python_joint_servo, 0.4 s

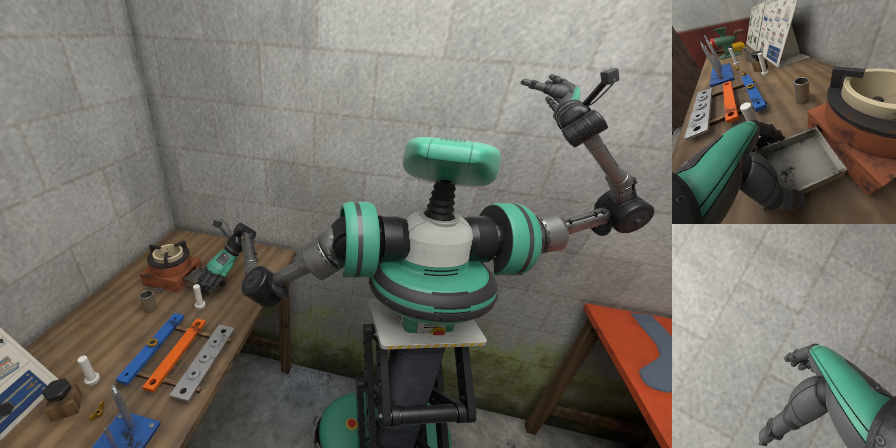R joints 2 102 102 131 -102 98 -32, 205 -265 772, 86 44 25, 45 -89 3, 96, tips 15 -12 123, 21 106 124, 4 106 125, -13 107 122, -28 104 102. L joints 5 51 9 80 7 -105 144, 327 685 35, 19 41 -89, 90 -43 0, 77, tips 15 -2 124, 21 -94 126, 4 -94 125, -12 -94 122, -28 -99 105. Torso joints 278. Base. Camera -683 343 871, 86 -10 -51, -8 -100 5
right.servo_j([0.034, 1.785, 1.772, 2.285, -1.775, 1.704, -0.563])
right.gripper.move(0.096)
right.move_thumb(0.015, -0.012, 0.123)
right.move_index(0.021, 0.106, 0.124)
right.move_middle(0.004, 0.106, 0.125)
right.move_ring(-0.013, 0.107, 0.122)
right.move_little(-0.028, 0.104, 0.102)
left.servo_j([0.087, 0.889, 0.161, 1.398, 0.128, -1.828, 2.519])
left.gripper.move(0.077)
left.move_thumb(0.015, -0.002, 0.124)
left.move_index(0.021, -0.094, 0.126)
left.move_middle(0.004, -0.094, 0.125)
left.move_ring(-0.012, -0.094, 0.122)
left.move_little(-0.028, -0.099, 0.105)
torso.move(0.278)
base.move(0.000, 0.000, 0.000)

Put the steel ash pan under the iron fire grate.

right.servo_j([0.034, 1.785, 1.772, 2.284, -1.774, 1.705, -0.564])
left.servo_j([0.106, 0.897, 0.159, 1.362, 0.126, -1.806, 2.504])
left.gripper.move(0.062)
left.move_thumb(0.015, -0.032, 0.122)
left.move_index(0.021, -0.080, 0.126)
left.move_middle(0.004, -0.085, 0.125)
left.move_ring(-0.012, -0.090, 0.123)
left.move_little(-0.027, -0.098, 0.105)
